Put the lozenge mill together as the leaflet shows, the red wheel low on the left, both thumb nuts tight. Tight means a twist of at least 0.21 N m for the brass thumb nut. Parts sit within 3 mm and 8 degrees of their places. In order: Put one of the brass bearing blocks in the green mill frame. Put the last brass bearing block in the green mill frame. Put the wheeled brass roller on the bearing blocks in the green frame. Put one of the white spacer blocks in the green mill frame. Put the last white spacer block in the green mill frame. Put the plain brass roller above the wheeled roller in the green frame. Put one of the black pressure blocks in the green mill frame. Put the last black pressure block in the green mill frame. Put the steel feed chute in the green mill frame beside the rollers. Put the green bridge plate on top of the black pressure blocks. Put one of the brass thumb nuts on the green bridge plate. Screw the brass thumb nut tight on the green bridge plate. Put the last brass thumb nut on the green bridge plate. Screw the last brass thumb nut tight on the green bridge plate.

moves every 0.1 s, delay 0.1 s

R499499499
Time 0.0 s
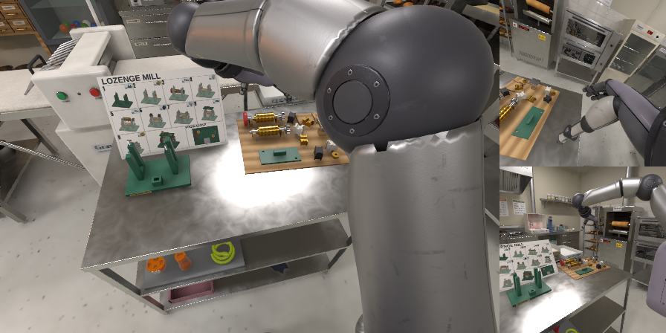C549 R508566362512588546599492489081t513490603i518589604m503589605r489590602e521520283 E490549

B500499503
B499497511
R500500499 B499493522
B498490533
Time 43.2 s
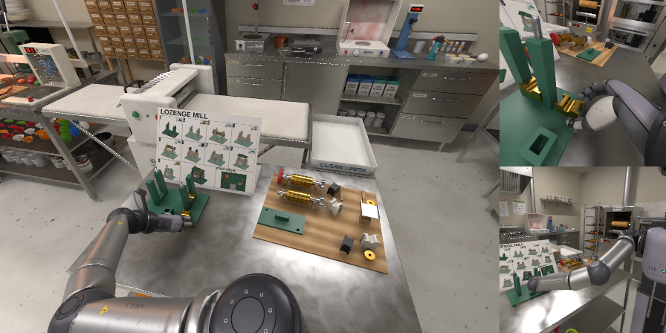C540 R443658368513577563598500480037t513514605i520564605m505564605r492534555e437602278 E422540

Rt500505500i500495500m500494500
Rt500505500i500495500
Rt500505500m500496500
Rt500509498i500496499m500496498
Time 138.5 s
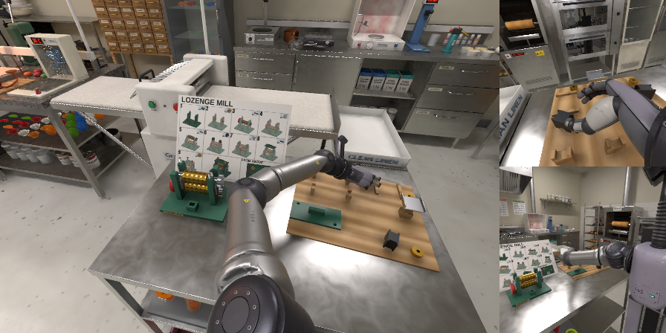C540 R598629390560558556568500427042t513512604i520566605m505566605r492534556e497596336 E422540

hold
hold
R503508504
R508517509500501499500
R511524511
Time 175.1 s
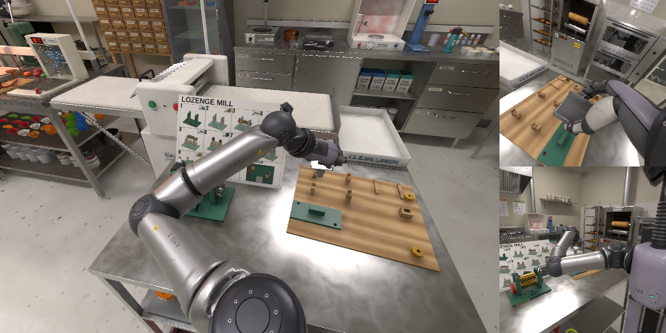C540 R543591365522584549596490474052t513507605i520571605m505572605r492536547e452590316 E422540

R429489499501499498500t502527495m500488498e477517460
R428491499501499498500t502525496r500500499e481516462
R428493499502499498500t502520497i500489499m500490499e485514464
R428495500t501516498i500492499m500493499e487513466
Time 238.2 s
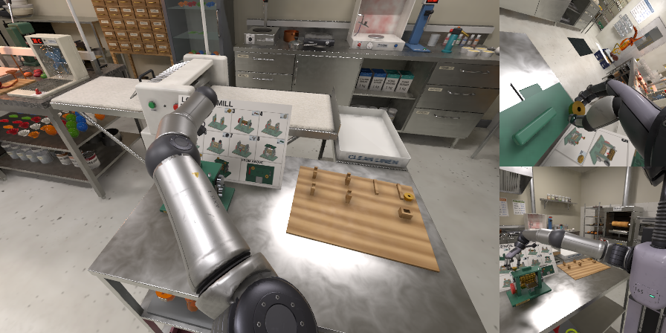C540 R443609395498600495400498508022t512520604i520554605m506556605r491536547e464561325 E422540

R500500500500564499500t501511498i499496499m499494498e455496453
R501499500500565499500t501508498i499497499m500495498
R501499500500566500500t501506499i499498500m500496499e463513456
R501499500500566500500t501505499i500499500m500497499r501499502
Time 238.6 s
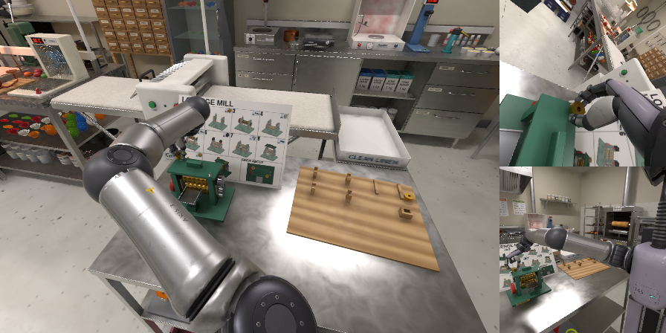C540 R443609395496600496430499571022t512521605i520555605m505556605r491536547e449558310 E422540

R501500500501566500500t500504499e473531467
R501500501501565499500t500503499i500499499m500497499r500499503
R501500501501565499500r500499503e488543489
R501499501501566500500t500504499
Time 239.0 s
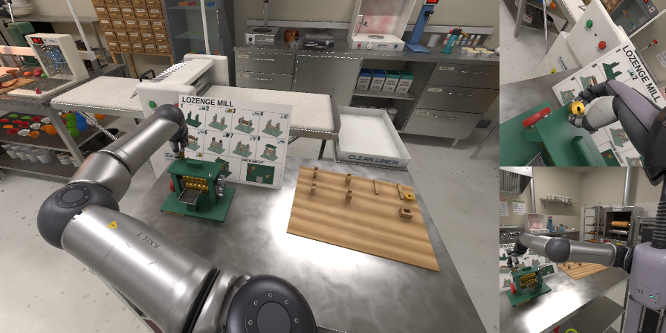C540 R443609396495600500498500600023t513520605i520555605m505556606r492535549e440566299 E422540

R502500501501566500500t500509499i499498500m500496499
R502499501501565500500t502515497i499495499m500493498r500500499e517521533
R503499500501553499500t503520495i499493498m500491497r500500498
R503499500501538499500t504516496i499495499m500492497
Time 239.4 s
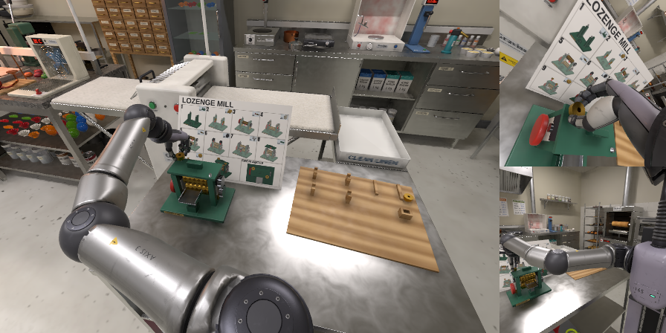C540 R443610396496600503566500575022t511520605i520554605m505556605r492535551e441577303 E422540

R503499500501522499500t503512497i500498499m500494498r500500498
R502499500500511500500t503509498i499500500m500496498r500501498
Rt503507499i500501500m500497499
Rt503507499r500501500
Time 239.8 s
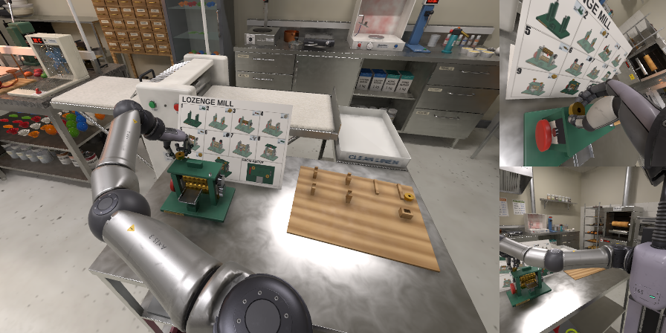C540 R444609396500600505587498549022t512519605i520553605m506555605r492535548e446577310 E422540

Rr500500501
Ri500499500m500498499
Rr500499501
hold
Rt501504500m500499500
Rt500501500i500501500m500500501r500501500
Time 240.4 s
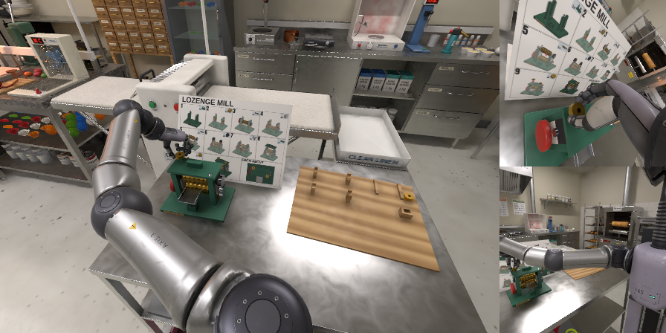C540 R444609396500600505588498547023t512519605i520554605m506555605r492535549e446577311 E422540

Rt500499500i500502500m500502500
Rt500498500i500504500m500503500
R501500499500500501500t500497500i500505500m500504500
Rt501495500i500507500m500507500r500499501
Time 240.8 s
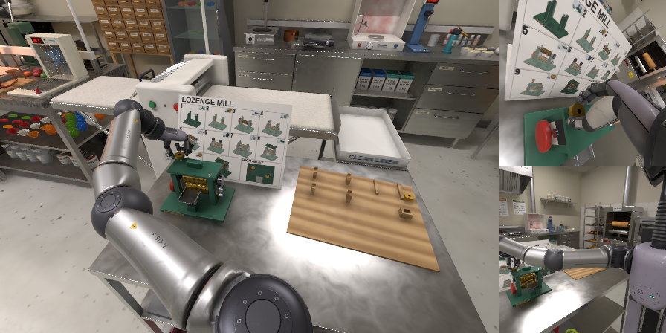C540 R444609396499600505588498547029t511516605i520557605m506558606r492536549e446577310 E422540

Rt501497499r500499503
Rt501500499i500504500r500499504
Rr500499504
Rt500502500r500499503
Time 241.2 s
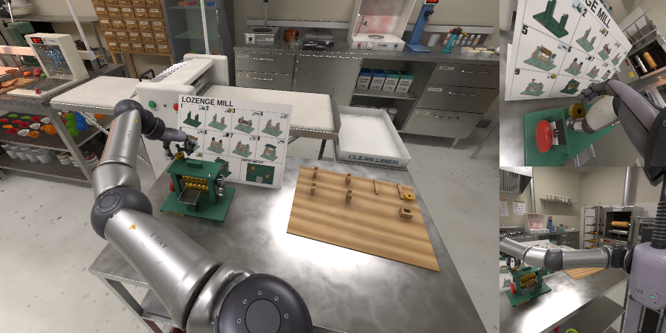C540 R444610396499600505588498547037t512513604i520563605m506564606r492534553e446577310 E422540

R500498499500489500500
R500499499499468501500r500500501
R500499498499450500500r500500501e479496466
R501499497500439500500
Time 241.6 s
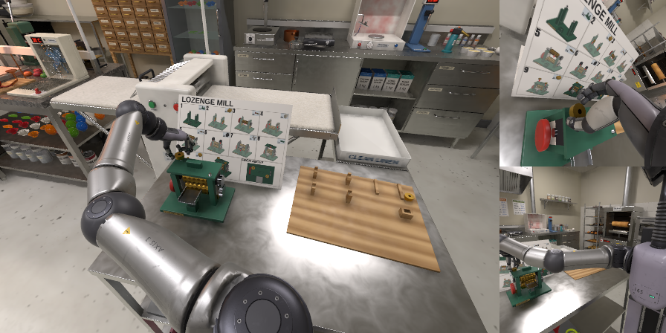C540 R443610396497600504577500564036t512515604i520563605m506564606r492534555e444577307 E422540

R503499498501436499500e490474477
R503498498501435499500e499463490
R503499499501435498500
R502499499502435498500e517460516
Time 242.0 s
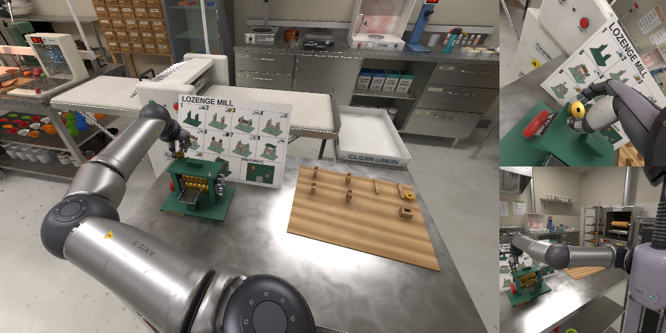C540 R443609396495600500514501599036t512515604i520563605m506564606r492534555e439569298 E422540

R501499499502434498500
R501498499502434499500e529476534
R500498499502433500500
R501498499502434500500
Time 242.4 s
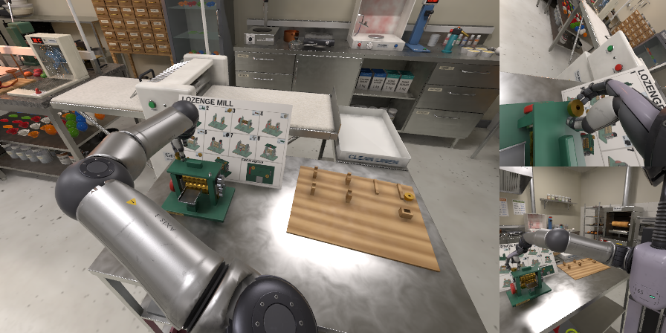C540 R444610396498600498443501582036t512515604i520563605m506564606r492534555e446557305 E422540

R501498498502433500500e542503546
R501498498502434500500
R502499497501441500500
R502499498501454500500
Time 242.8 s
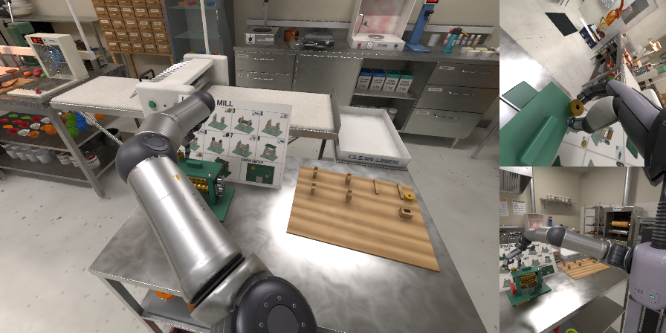C540 R443610396500600499402500520036t512515604i520563605m506564606r492534555e459557320 E422540

R503499498501471500500t500505500i500496500m500494500
hold
R501498498500495500500i500496500m500494500
R500499498t500504500i500501500m500499500
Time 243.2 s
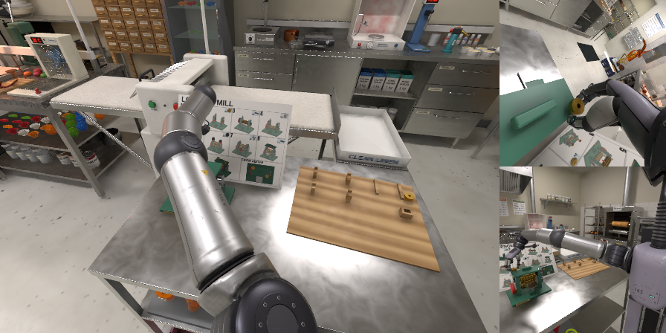C540 R444610396500600500401500487029t513519604i520561605m506559606r492534555e469561328 E422540

R500499499500511500500t500499500i500499500m500498499
R500500499500530500500t501509498i500495499m499494498r500500499e471487478
R500499498500548500500t502522492i499487497m499487495r500500498
R501499498500559499500t504532486i498483495m499483493r500500497e454484457
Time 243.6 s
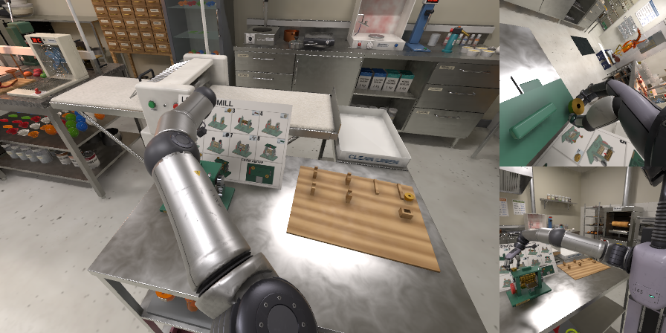C540 R443610396500600499400500505023t513522604i520559605m505557605r492534555e466560326 E422540

R501498498500565499500
R501498498499567499500t505533485i498482495m500483493r500500498e458501454
R500499498500568500500t504529487i498484495m500485494r500500498
R500499499500567500500t503525490i498487496m499487495r500500498e465522460
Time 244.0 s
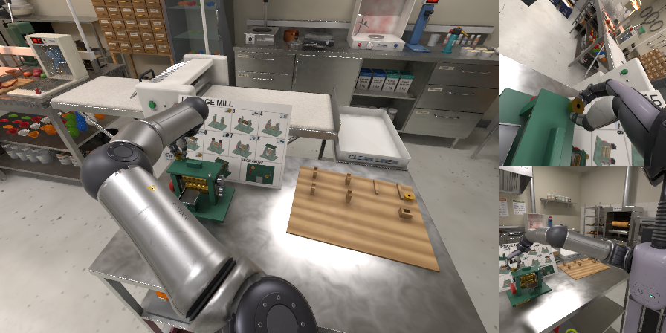C540 R444610396500600498429501571020t512524604i521557605m506555605r492534552e451556311 E422540

R500499499500567499500t503519494i498491498m499491497r500500498
R500499500500567499500t503513497i498494499m500494498r500500498e477540476
R500499500501567499500t502508498i499496499m500496499r500500498
R499500501501568499500t502506498i499497499m500498499r500501498
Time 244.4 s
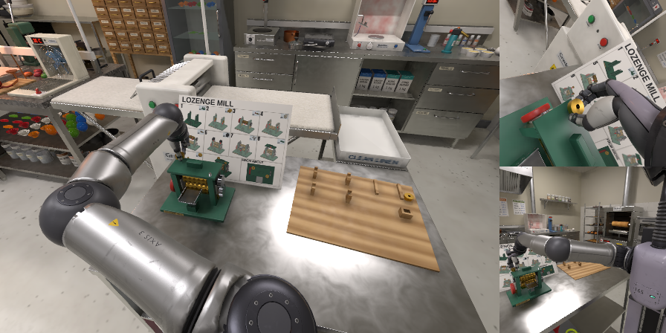C540 R444610396499600497499503600021t512522604i520557605m505555605r492534549e441564300 E422540

R500500501501568499500t502505499i499499500m500499500e506536517
R500500501501568499500r500501500
R501500501501563498500t504511498i500499500m500498499
R501499500501550498500t505515496i500497499m500496498r500501500
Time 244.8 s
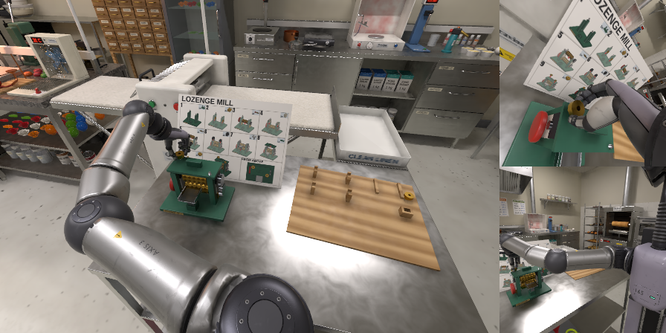C540 R443609396498600499569503573024t511520604i519557605m505555605r492535548e441574304 E422540

R502499500500534498500i500496499
R502499500500518499500r500501499
Rt503508498i500498499m500497499
R502499501500503500500t500501500i500499500m500499500r500499500
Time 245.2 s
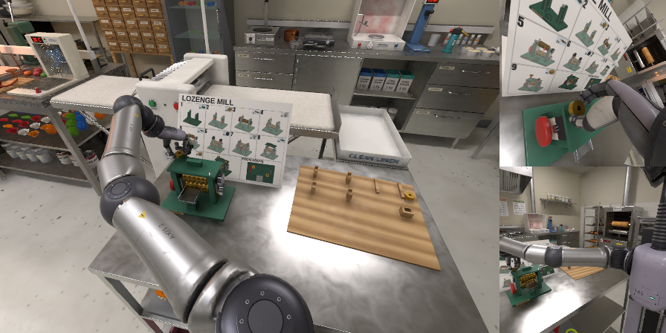C540 R444609396499600500591501542022t511521604i520556605m505555605r492536548e449574314 E422540

Rt500499500i500501500m500501500r500499501
Rt500498500i500503500m500503500
Rt501497500i500505500m500504500
Rt502497500i500506500m500507500r500500501
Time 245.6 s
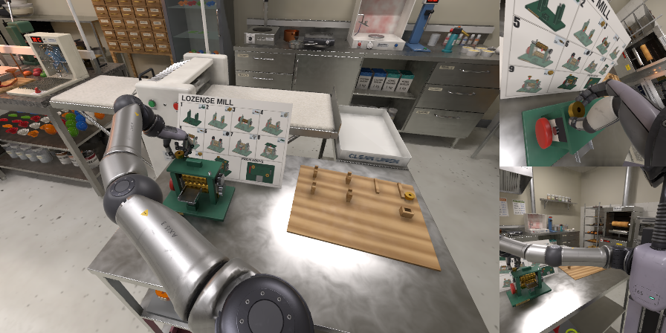C540 R444609396499600500592501540028t509517604i520558605m505557605r492535548e450574315 E422540

Rt503497500r500499504
Rt504498500m500504500r500499505
Rt502499500i500501500r500499505
R500499499500486500500t501501500
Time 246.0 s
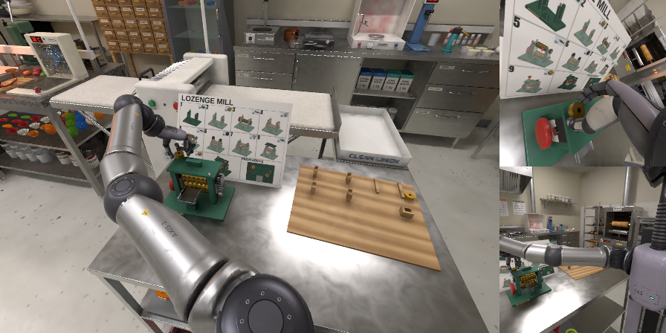C540 R444609396499600500592501540037t512514604i520563605m505563605r492534553e450574315 E422540

R500499499500469500500r500500502
R500499498500453500500e471499457
R501498497501442500500
R502498497501436500500e483478465
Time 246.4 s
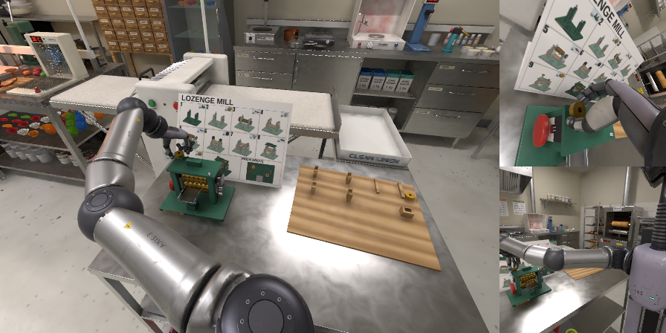C540 R443609396498600499571502570036t513515604i520563605m505563605r492534555e444574307 E422540

R503498498502434499500
R503499498502434499500e505457492
R502499498502435499500
R501498498502434500500e526455520
